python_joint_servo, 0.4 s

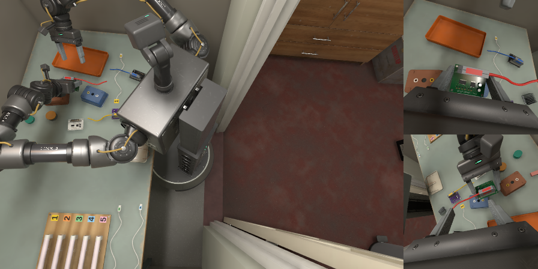R joints 123 9 -113 84 -41 53 -97, 506 36 280, -27 45 -85, 95 29 -14, 78. L joints 113 40 -119 119 -27 1 -75, 529 105 165, 27 -63 -73, -91 -42 3, 74. Torso joints 655. Base. Camera -220 316 1142, 8 -30 -95, -86 -50 8
right.servo_j([2.148, 0.155, -1.969, 1.468, -0.711, 0.930, -1.685])
right.gripper.move(0.078)
left.servo_j([1.979, 0.703, -2.078, 2.077, -0.478, 0.013, -1.310])
left.gripper.move(0.074)
torso.move(0.655)
base.move(0.000, 0.000, 0.000)

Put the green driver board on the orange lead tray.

right.servo_j([2.377, 0.059, -2.033, 1.479, -0.910, 1.101, -1.585])
left.servo_j([1.908, 0.442, -2.055, 1.781, -0.526, 0.057, -1.241])
left.gripper.move(0.064)
